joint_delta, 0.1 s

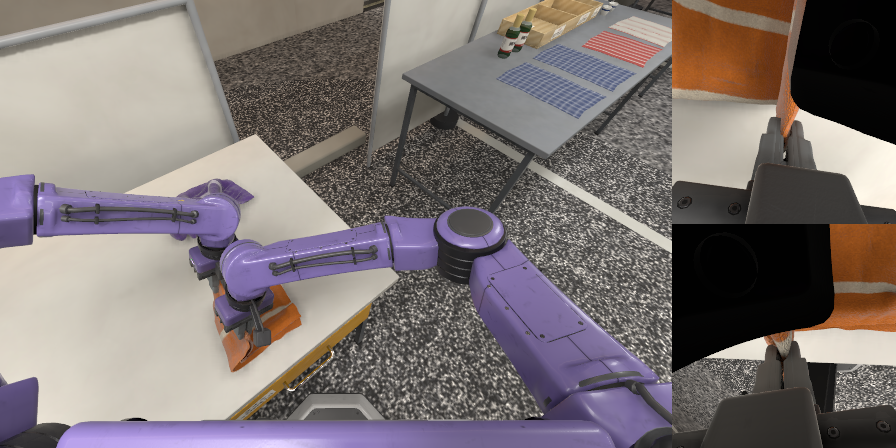R joints 76 -5 80 88 -71 -78 76, 299 193 902, -20 25 -95, 59 -74 -32, 7. L joints 114 45 40 114 -58 -86 -57, 398 266 906, -20 25 -95, -59 74 33, 8. Torso joints 816. Base. Head 0 54. Camera 124 -1 1522, 58 0 -81, 0 -100 0

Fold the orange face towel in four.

R450563521509494532419498 L453399511414561470512497 B500500500 E500500
